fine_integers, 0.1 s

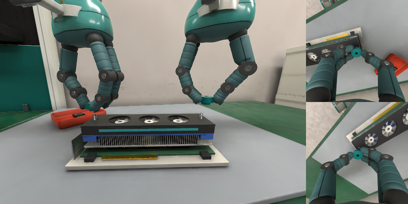R 374 -101 115, 0 0 -100, 51 86 0, 15, tips 0 -16 145, 12 15 146, -12 17 146. L 374 97 105, 1 -1 -100, 28 96 -1, 15, tips 0 17 145, 12 -15 146, -12 -15 147. Base. Camera 188 -2 140, 98 -2 -20, -2 -100 0
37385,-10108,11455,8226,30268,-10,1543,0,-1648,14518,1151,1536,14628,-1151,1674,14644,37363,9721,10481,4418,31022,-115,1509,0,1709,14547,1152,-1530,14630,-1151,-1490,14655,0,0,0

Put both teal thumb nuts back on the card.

37349,-9720,11168,3497,31143,-69,92,0,-949,14287,1151,1043,14471,-1152,1071,14484,37383,9728,10491,4417,31019,-115,9,0,1014,14324,1151,-1010,14456,-1151,-965,14496,2,3,0
